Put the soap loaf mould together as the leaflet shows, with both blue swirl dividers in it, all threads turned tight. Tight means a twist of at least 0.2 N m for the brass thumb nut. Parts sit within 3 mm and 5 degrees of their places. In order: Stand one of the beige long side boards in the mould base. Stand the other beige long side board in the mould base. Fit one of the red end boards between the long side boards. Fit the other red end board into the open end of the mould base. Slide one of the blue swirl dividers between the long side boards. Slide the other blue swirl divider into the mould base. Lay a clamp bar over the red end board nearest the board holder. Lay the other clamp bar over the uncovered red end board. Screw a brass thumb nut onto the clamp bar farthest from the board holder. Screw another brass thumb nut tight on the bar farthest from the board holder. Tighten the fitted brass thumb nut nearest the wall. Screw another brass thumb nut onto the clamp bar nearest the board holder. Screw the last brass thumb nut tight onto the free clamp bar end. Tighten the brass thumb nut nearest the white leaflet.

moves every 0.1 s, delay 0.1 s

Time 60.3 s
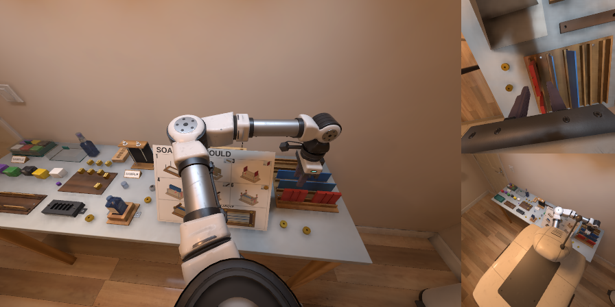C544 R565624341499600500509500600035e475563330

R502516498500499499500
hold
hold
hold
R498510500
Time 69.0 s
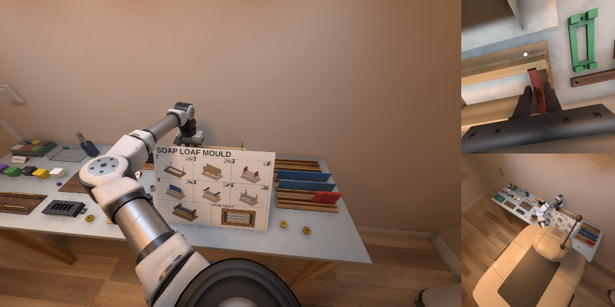C544 R456637393500600501400500509025e435573305

R501474500500501500500
R508465500501504500500
R519466499500508500500
R537477499500512500500
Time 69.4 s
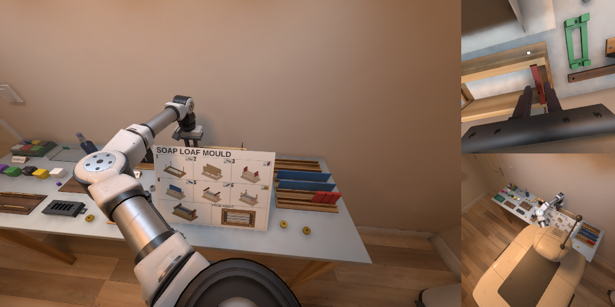C544 R457630393500600501400500510025e435569305

R553490499500514500500
R563498497500516500500
R566499495500517500500
R566500493500518500500e520502519
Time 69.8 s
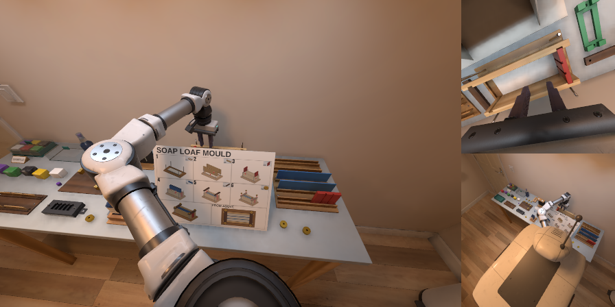C544 R477622392500600501405500530034e440565309

R566500491499518500500
R565500487499519500500
R564500482500519500500
R562500477500520499500
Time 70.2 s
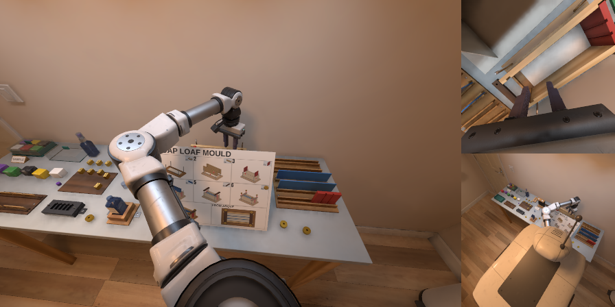C544 R505622388499600500416499554034e449565317

R561500474500520499500
R560500471500520500500
R559500468500520500500
R558500467499520500500
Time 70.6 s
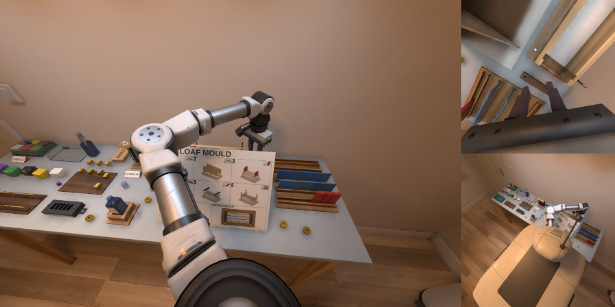C544 R528622379500600501432499574034e458564323

R557500466499520499500
R557500465499520499500
R556500465500519500500
R556500465500519500500
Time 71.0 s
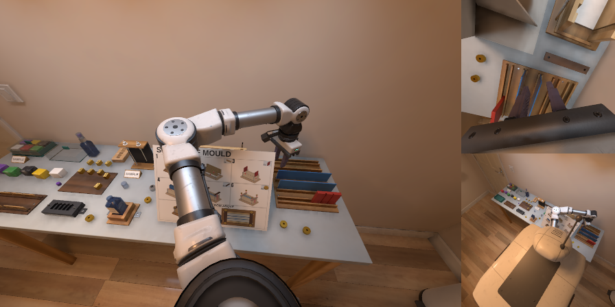C544 R552622365500600500457500590034e471564329

R556500465500518500500
R557500465500518500500
R556500466500517500500
R550500469499514499500e544505505
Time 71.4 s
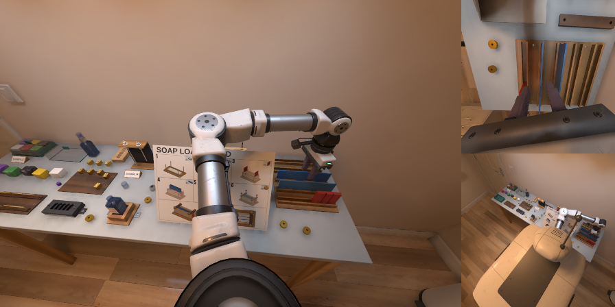C544 R579622349500600501486499599034e489563334

R541500474499511499500e537506503
R526504483500508499500
R514509491500506500500
R505516497500504500500
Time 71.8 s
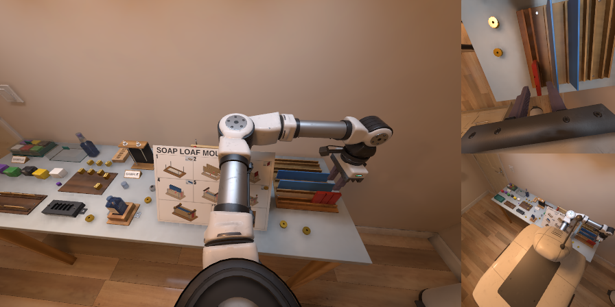C544 R596623338500600500503500600034e505565336

R501521500500503500500
R499516501500502500500
hold
hold
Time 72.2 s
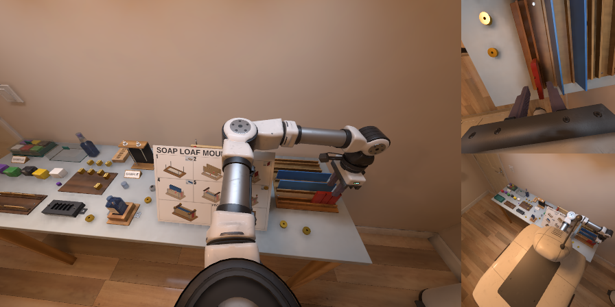C544 R597630337500600500508500600034e507569336

hold
hold
R499510500
R498520499
R499524500
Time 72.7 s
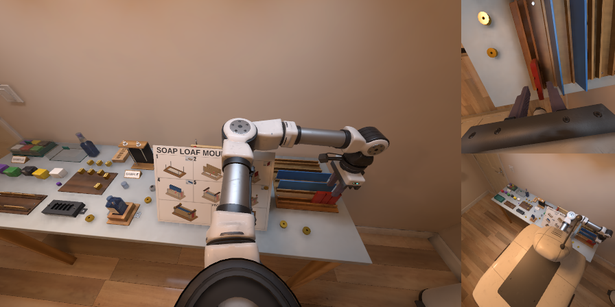C544 R597631337500600500508500600034e507569336

R500521500500500499500
R500512500
hold
hold
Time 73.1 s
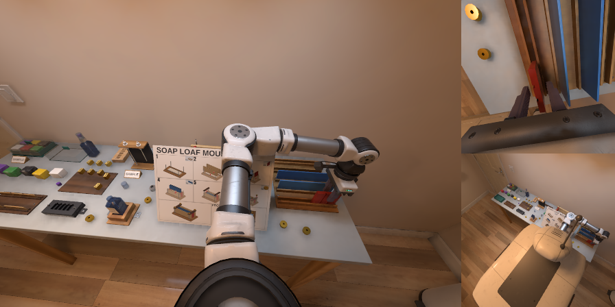C544 R597639337500600500508500600034e506573337

R500500500500500500466
hold
hold
hold
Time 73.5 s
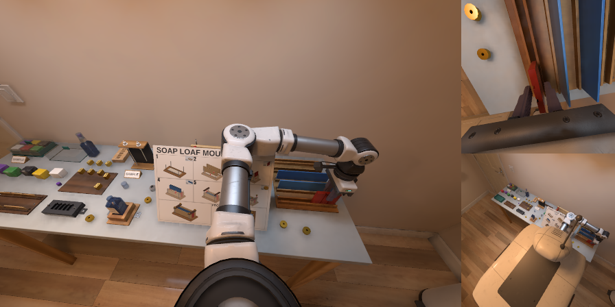C544 R597639337501600500508500600019e506573337

hold
hold
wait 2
R500488500
R498475501
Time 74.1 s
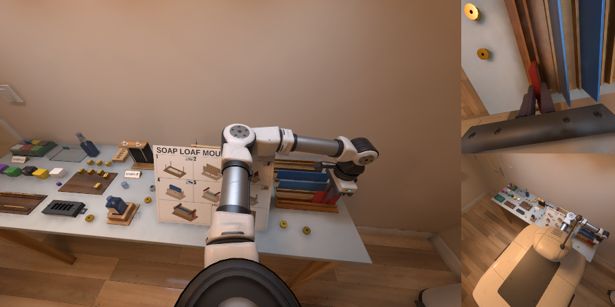C544 R597639337501600500508500600011e506573337

R490464506
R481459512
R472457517500502500500
R465457521500506500500
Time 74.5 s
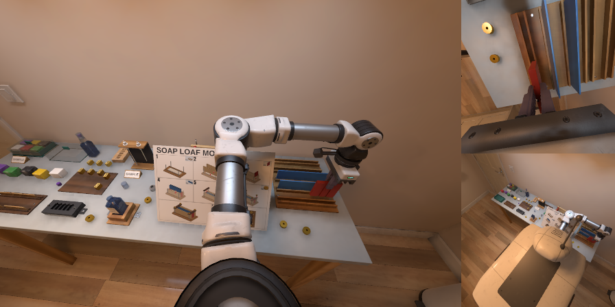C544 R591624341501600500508500600011e502567336

R461459524499515500500
R459463526499525501500
R456469527500532501500
R453476528500535500500
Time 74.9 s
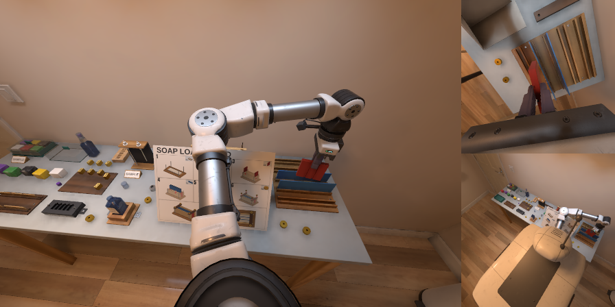C544 R575607351501600500534500594011e488560333

R450484530499537500500
R448491532499539500500e466497488
R448497532500540500500e467498487
R448499532500539500500e470501488
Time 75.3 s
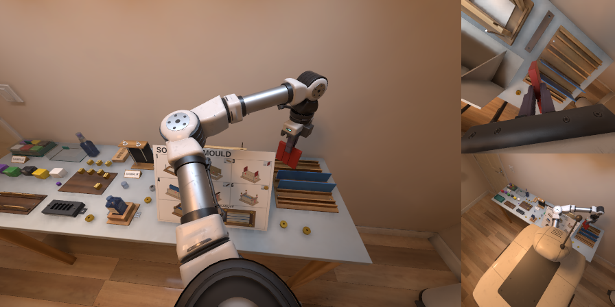C544 R554601363501600500578500563011e473559329

R447501532500538500500e473497487
R447502532500537500500e475498487
R448502531500534500500
R450503530500530500500
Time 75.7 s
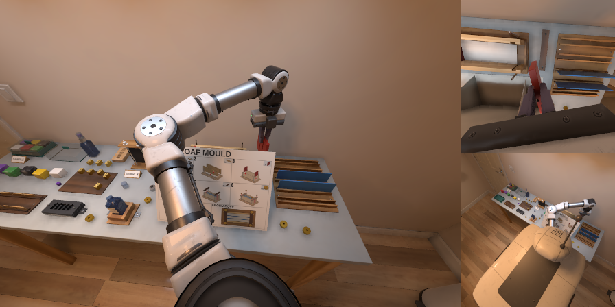C544 R531601376501600500599500514011e461559323

R458510525500519500500
R468516519500509500500
R482521511
R493522505
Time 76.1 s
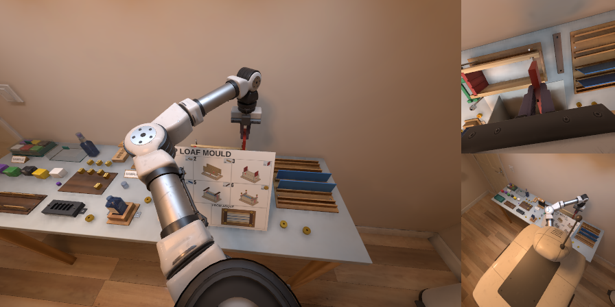C544 R516605385501600499600499491011e455563321

R499515501
hold
hold
hold
R501505499
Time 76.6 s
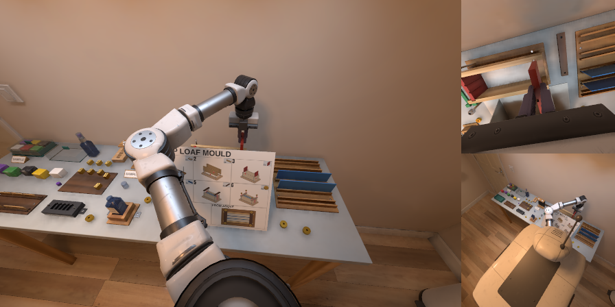C544 R514611387501600499600499491011e454566321

R501510499
R500511499
R500508500
R500507500
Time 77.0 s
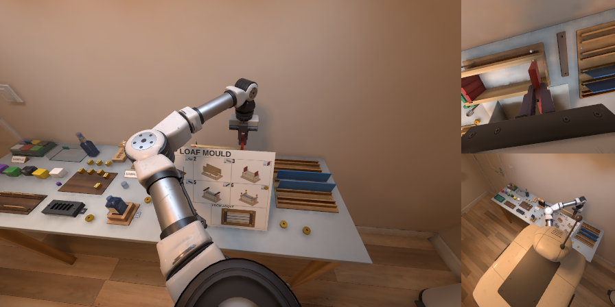C544 R515614386501600499600499491011e454568321

R500506500
R500504500
hold
hold
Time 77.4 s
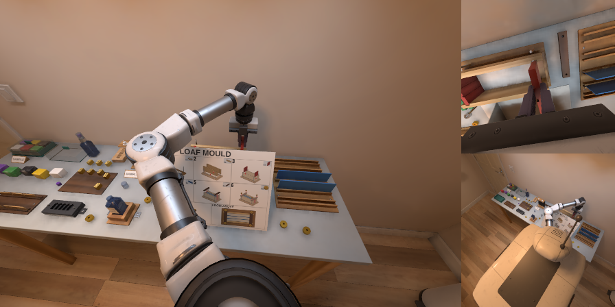C544 R515617387501600499600499491011e453569321

hold
Re500495499
Re500486498
Re501479497
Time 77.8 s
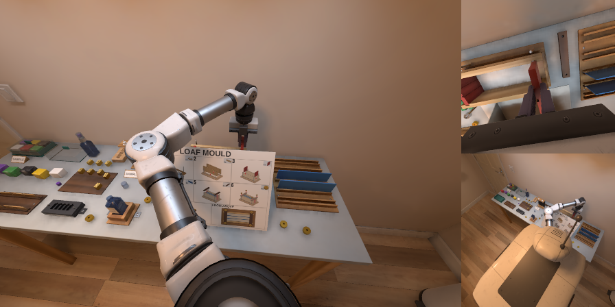C544 R515617387501600499600499491011e453568321

R499499500
Re501490498
hold
hold
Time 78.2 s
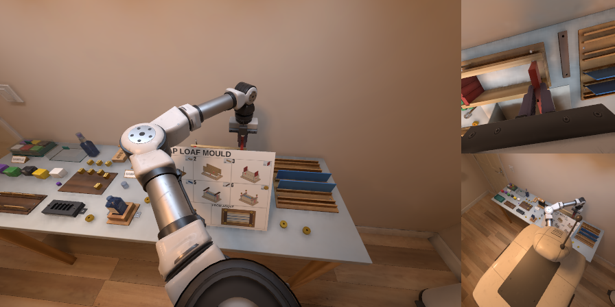C544 R514617387501600499600499491011e454562320

hold
hold
R500511500
R500522500
R500530500
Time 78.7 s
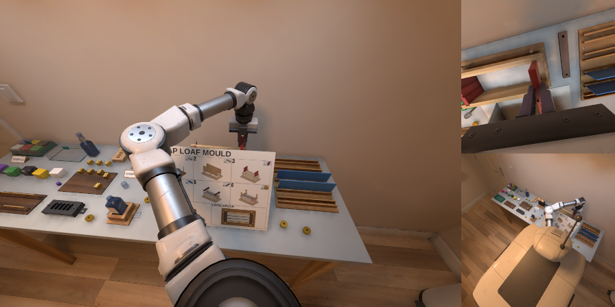C544 R514618387501600499600499491011e454562320

R500530500
R500528500
R501524499
R501519500
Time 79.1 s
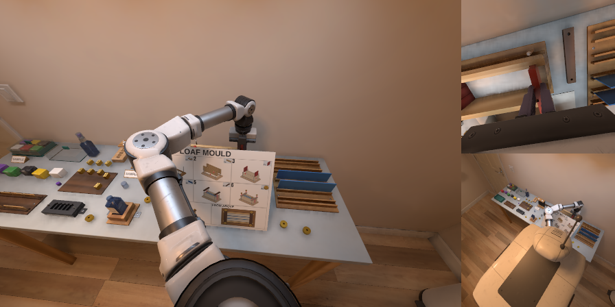C544 R514629387501600499600499491011e453568320

R500514500
R500507500
R500502500
hold
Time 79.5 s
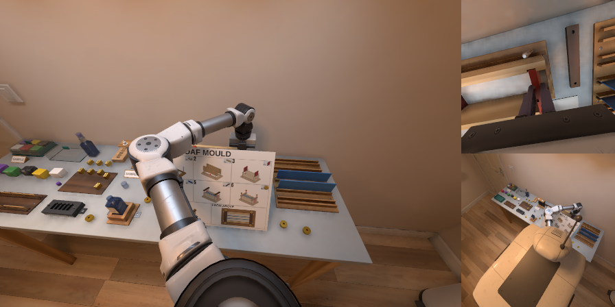C544 R515636387501600499600499491011e453571321

hold
R500502500500500500514
hold
hold
hold
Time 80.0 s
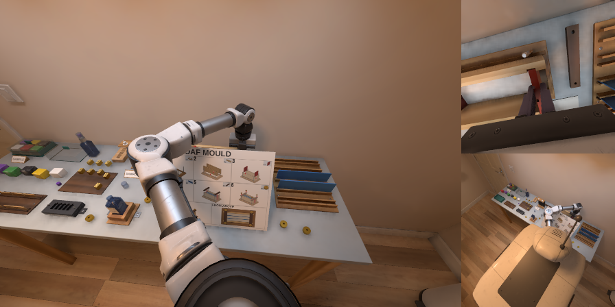C544 R515636387501600500600499491011e453571321

hold
hold
hold
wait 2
R500487500
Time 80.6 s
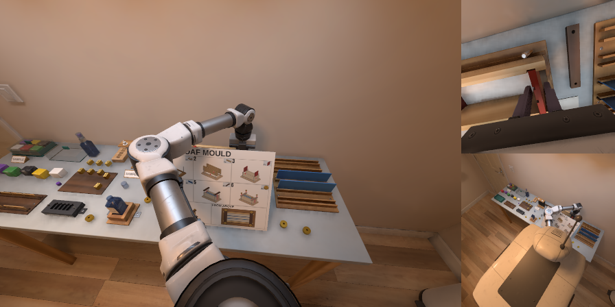C544 R515637387501600500600499491025e453571321

R501475500500499500500
R505466499500493501500
R512467496500487501500
R527476493500482500500
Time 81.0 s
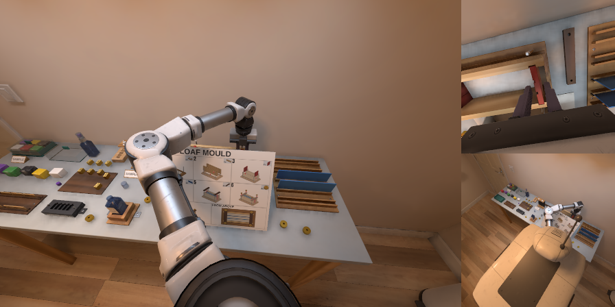C544 R515628386500600500600500495025e454567320

R540488489500479500500
R552496486500475500500
R557499485500471501500
R560500484500468501500
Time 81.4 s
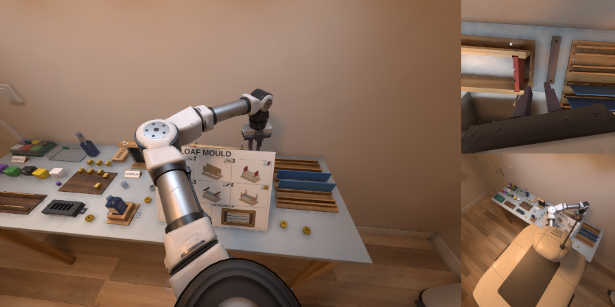C544 R531621382500600500597500524025e461562324

R560500484501467500500
R560500484501466500500
R560500484500466500500
R560499483500467500500
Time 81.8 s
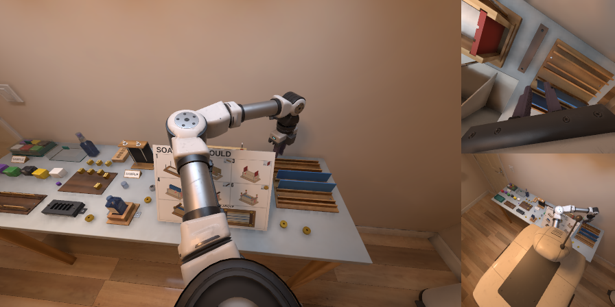C544 R556621376500600500575500566025e478559330

R560498483501467500500
R558498484501469500500
R554500485501472500500
R543509488501477500500
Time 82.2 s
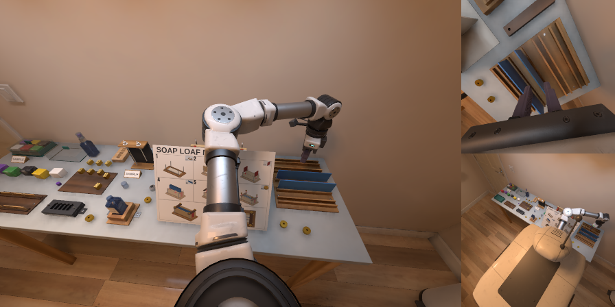C544 R581621369500600500537501593025e498558334

R530518492500482500500
R515524496500488499500
R506524499500493499500
R501515500
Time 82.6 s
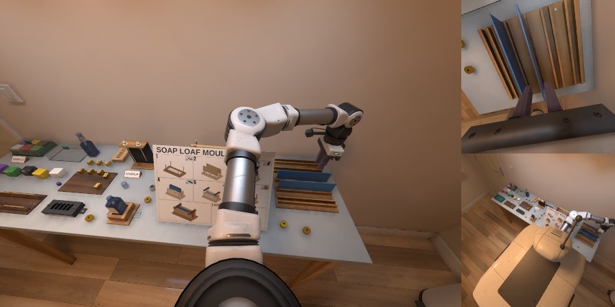C544 R594627365500600499511501599025e510560334

R501505500500499500500
hold
hold
R499511500
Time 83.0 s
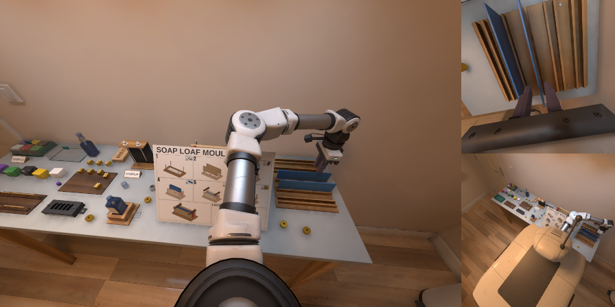C544 R595631365500600499508501600025e510562335

R498521500
R498525500501500500500
R500521501
R500513500
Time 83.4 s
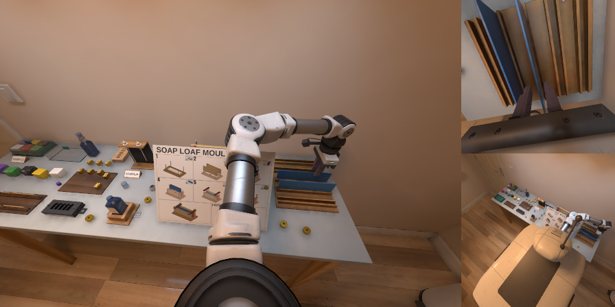C544 R594636365500600499508501600025e510565335

hold
hold
R500499500500500500475
hold
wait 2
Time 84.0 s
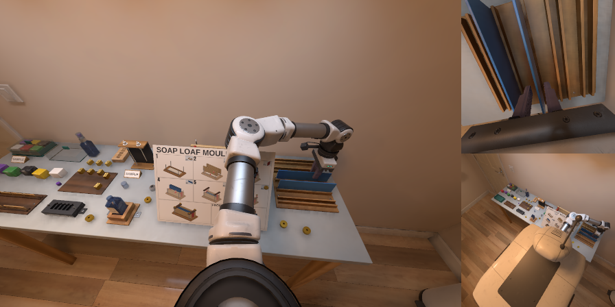C544 R594641365500600500508500600025e510567336

hold
hold
hold
hold
